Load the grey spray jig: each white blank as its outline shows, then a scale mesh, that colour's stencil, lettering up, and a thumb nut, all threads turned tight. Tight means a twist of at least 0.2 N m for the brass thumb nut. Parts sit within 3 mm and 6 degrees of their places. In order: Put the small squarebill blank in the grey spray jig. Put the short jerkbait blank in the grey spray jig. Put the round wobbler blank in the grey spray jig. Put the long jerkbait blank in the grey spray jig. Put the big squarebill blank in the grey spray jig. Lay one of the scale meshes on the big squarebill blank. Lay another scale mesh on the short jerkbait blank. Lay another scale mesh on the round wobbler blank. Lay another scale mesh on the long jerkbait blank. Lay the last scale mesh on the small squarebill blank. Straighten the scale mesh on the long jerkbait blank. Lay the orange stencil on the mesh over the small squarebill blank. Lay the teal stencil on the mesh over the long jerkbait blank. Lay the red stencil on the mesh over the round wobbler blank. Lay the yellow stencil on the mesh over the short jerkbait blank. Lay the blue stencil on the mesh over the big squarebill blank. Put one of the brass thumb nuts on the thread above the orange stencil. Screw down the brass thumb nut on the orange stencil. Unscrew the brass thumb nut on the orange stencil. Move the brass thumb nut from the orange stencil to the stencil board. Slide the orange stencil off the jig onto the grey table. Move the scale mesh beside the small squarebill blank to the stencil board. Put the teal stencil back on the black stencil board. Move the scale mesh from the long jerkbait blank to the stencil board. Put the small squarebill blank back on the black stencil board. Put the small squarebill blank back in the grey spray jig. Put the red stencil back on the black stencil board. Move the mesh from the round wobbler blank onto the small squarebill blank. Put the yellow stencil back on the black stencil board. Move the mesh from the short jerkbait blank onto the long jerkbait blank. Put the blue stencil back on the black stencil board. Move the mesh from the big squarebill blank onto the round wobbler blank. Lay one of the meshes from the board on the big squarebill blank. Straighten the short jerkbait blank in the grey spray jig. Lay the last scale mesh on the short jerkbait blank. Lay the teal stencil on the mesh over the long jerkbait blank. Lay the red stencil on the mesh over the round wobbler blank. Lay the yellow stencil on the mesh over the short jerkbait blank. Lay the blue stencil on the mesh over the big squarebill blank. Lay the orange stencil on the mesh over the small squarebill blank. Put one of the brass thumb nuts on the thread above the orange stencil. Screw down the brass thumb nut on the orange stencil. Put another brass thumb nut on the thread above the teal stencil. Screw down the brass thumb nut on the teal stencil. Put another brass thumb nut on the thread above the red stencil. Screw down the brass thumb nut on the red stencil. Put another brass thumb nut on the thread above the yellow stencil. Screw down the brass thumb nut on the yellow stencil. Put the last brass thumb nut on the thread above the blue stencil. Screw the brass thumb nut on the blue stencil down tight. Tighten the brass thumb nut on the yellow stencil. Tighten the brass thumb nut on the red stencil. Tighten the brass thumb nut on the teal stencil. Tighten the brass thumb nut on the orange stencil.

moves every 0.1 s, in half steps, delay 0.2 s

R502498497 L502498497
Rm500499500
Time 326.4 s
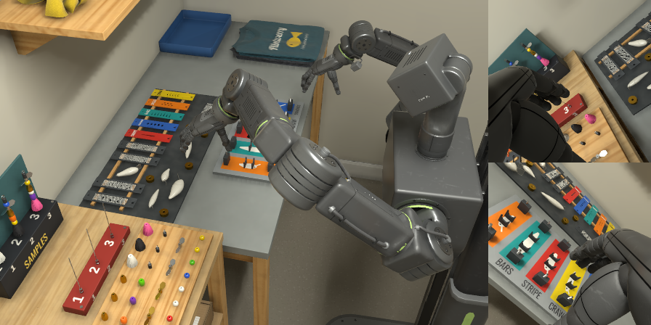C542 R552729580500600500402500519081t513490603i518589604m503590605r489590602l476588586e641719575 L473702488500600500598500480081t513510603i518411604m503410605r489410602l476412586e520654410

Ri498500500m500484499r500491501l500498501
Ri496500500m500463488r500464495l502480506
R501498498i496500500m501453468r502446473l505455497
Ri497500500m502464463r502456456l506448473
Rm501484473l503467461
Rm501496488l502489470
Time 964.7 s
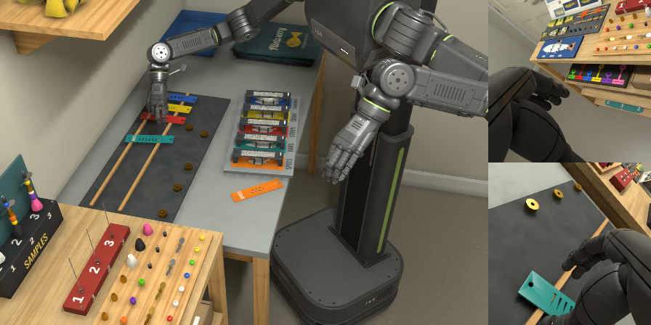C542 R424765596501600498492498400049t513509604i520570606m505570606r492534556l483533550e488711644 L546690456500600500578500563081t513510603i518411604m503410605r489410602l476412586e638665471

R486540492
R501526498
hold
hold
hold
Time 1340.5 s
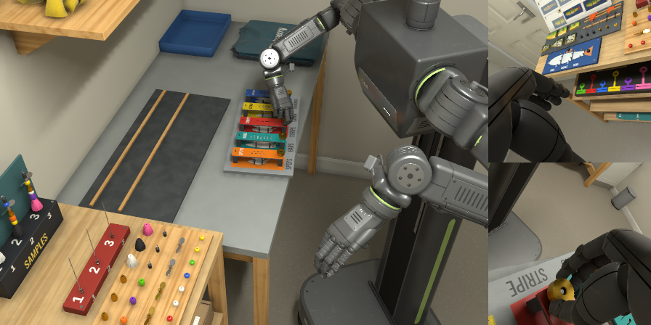C542 R527770599500600500537500407016t513525604i521554605m505552605r492534549l482534544e578691636 L537693400500600500591500543081t513510603i518411604m503410605r489410602l476412586e630668393

R504500501500536500500
R503500500500540500500
R503500500500542500500t506526489i497487495r499501499
R503498500500542500500
R503498500500544500500e555524476
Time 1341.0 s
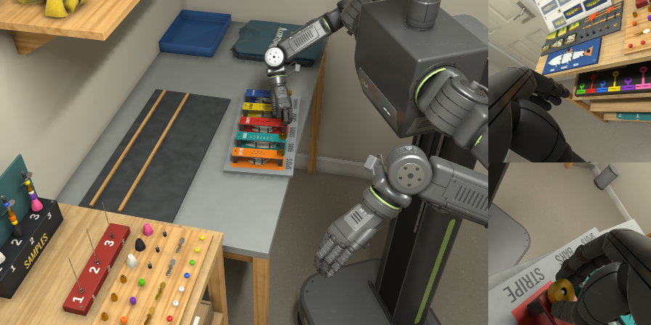C542 R527771599500600500515500401016t510525604i521553605m506553605r492535548l482535543e585692634 L537693400500600500591500543081t513510603i518411604m503410605r489410602l476412586e630668393

R502500501500544500500e560536465
R502500501500544500500t509527489r500501500e561542458
R503500500500542500500
R503500500500542500500
R503500500500536500500e544522468
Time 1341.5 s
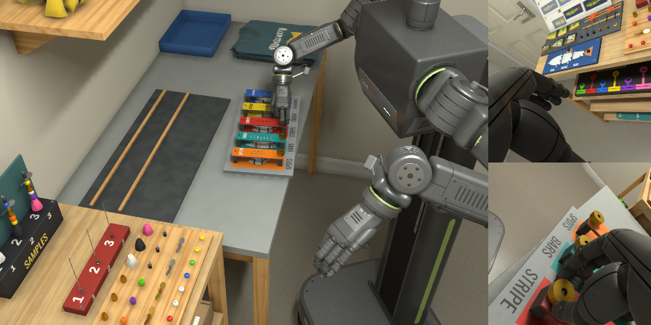C542 R527771600500600500483500401016t510524604i520553605m506553605r491536547l482535543e596698628 L537693400500600500591500543081t513510603i518411604m503410605r489410602l476412586e630668393

R501500498502530501500e540530462
R501500498502520501500
Rt510527489m499487494
hold
hold
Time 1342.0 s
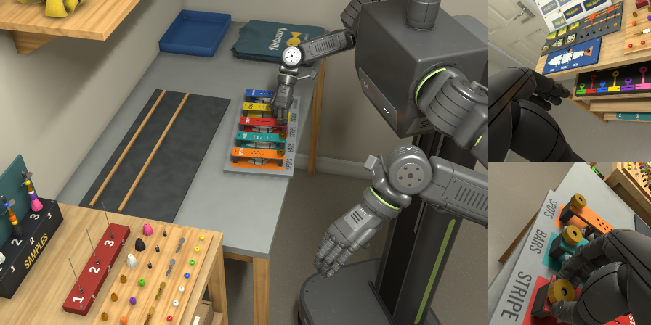C542 R527771600500600500462500408016t510524604i520553605m506553605r491536547l482535543e603703622 L538693400500600500591500543081t513510603i518411604m503410605r489410602l476412586e630668393

R503498500500508500500
R503498500500516500500
R503500500500526500500
R504500498500534500500t511527488
R504500498500534500500
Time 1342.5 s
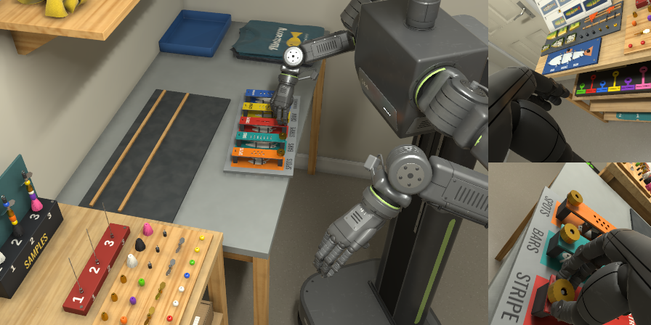C542 R527770600500600500456500410016t511524604i520553605m506553605r491536547l482535543e605703621 L537693400500600500591500543081t513510603i518411604m503410605r489410602l476412586e630668393

R504500498500528500500
R504500498500518500500
hold
hold
hold
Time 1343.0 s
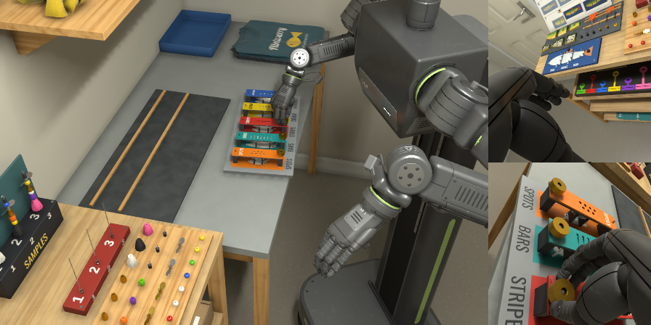C542 R527771600500600500439500421017t511524604i520553605m506553605r491536547l482535543e610704617 L537693400500600500591500543081t513510603i518411604m503410605r489410602l476412586e630668393

R503500500498510499500
R503500500498518499500
R501498498500524500500t512527489i497486495
R501498498500524500500
R501500498500518500500
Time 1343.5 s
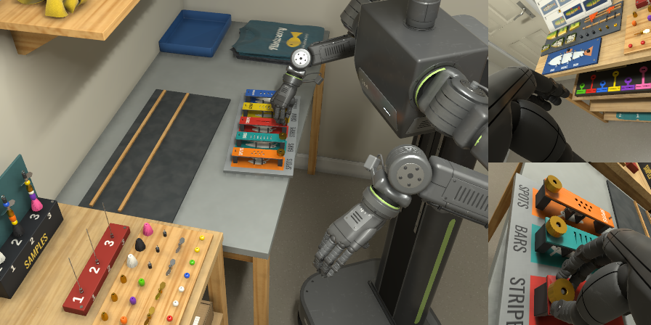C542 R527771600500600500434500425016t511524604i521553605m506553605r491536547l482535543e611705616 L537693400500600500591500543081t513510603i518411604m503410605r489410602l476412586e630668393

hold
hold
hold
R503500500500506500500t513528488
R503500500500510500500
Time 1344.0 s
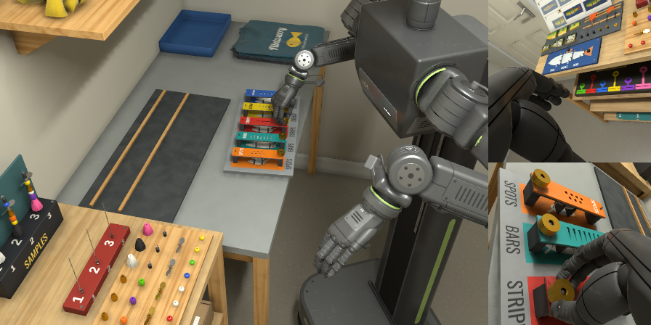C542 R527771600500600500427500432017t511524604i520553605m506553605r491536547l482535543e613705614 L538693400500600500591500543081t513510603i518411604m503410605r489410602l476412586e630668393

R503500500500514500500
R501500498500514500500
R501500498500512500500
hold
hold
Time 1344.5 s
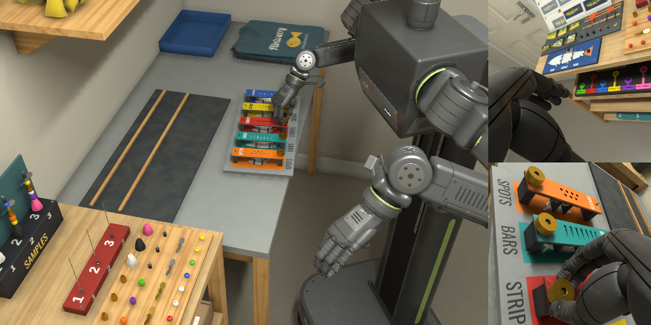C542 R527771600500600500422500437017t512524604i520553605m506553605r491536547l482535543e614706612 L538693400500600500591500543081t513510603i518411604m503410605r489410602l476412586e630668392

hold
R501500498500504500500
R503500500500508500500
R503500500500510500500
R501500498500510500500
